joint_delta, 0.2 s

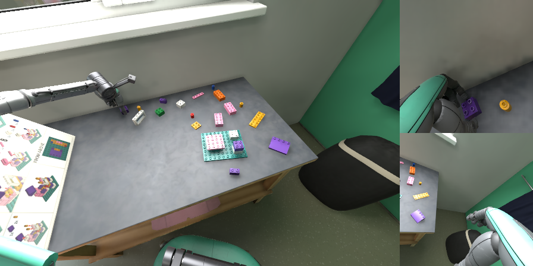R joints 65 110 -19 130 103 -75 32, 396 -339 377, 0 0 -100, 100 0 0, 96, tips 15 -12 123, 21 106 124, 4 106 125, -13 107 122, -28 104 102. L joints 94 61 -107 70 56 -48 74, 624 504 23, 0 0 -100, -73 -68 0, 26, tips 15 -18 124, 15 -76 125, 7 -43 74, -10 -40 66, -21 -39 60. Torso joints 173. Base. Head 12 40. Camera 174 18 508, 59 16 -79, 20 -98 -4

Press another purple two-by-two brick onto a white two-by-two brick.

R499500500500500500500500 L498499500500498501503500t500499500i500501500m500500499r500500500l500500500 B500500500
